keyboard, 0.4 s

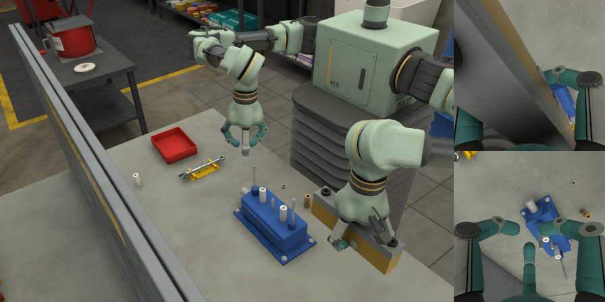R 7 586 779, -5 100 -3, 87 3 -48, 30, tips 0 -23 133, 20 12 133, -20 11 132. L 209 592 461, -3 100 -2, -83 -4 -55, 27, tips 0 22 133, 19 -11 133, -19 -11 132. Base. Camera 777, -4 60 80, 100 7 0

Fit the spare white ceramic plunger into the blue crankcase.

R> a97 f36 w25 k1 e1 j1 L> x15 thumb 0 0 -1
